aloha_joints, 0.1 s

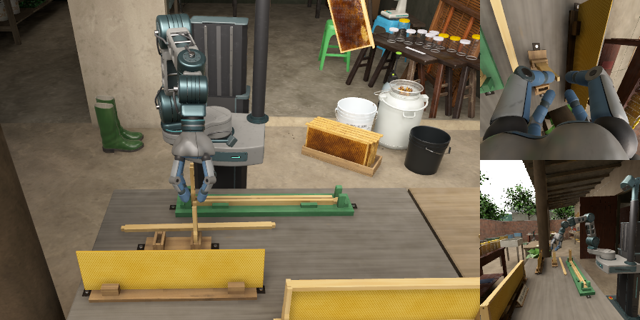R joints 41 -64 4 106 11 44 52, 615 19 183, 44 4 -90, 71 -63 32, 34, tips 0 -27 157, 27 0 157, 0 27 157, -27 0 157. Torso joints 510. Base. Camera 1444 183 833, -84 -5 -54, -7 100 2
[0.714, -1.112, 0.070, 1.847, 0.186, 0.774, 0.908, 0.21, 0.000, -0.027, 0.157, 0.027, 0.000, 0.157, 0.000, 0.027, 0.157, -0.027, 0.000, 0.157, 0.510, 0.000, 0.000, 0.000]

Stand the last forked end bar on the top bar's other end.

[0.719, -1.118, 0.087, 1.881, 0.181, 0.725, 0.924, 0.21, 0.000, -0.027, 0.157, 0.027, 0.000, 0.157, 0.000, 0.026, 0.157, -0.027, 0.000, 0.157, 0.510, 0.000, 0.000, 0.000]
